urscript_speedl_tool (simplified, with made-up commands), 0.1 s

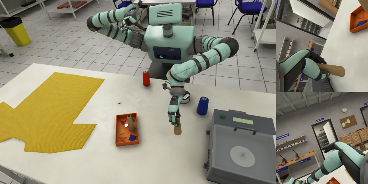R -52 323 774, 52 27 -81, -77 -26 -58, 81, tips 13 -10 103, 18 89 104, 3 90 105. L 101 614 457, 24 93 -28, 49 13 86, 18, tips 12 -24 104, 20 -54 106, 5 -54 105. Camera 1563, -8 68 73, 99 11 0

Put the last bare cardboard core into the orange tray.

right: speedl(in_tool([0.000, 0.000, 0.000, 0.00, 0.00, 0.00]), a=5)
right: rq_move(0)
right: set_thumb([0.000, 0.000, 0.000])
right: set_index([0.000, 0.000, 0.000])
right: set_middle([0.000, 0.000, 0.000])
left: speedl(in_tool([0.213, 0.022, -0.086, 0.08, 0.02, 0.20]), a=5)
left: rq_move(247)
left: set_thumb([0.000, 0.000, 0.000])
left: set_index([0.000, 0.000, 0.000])
left: set_middle([0.000, 0.000, 0.000])
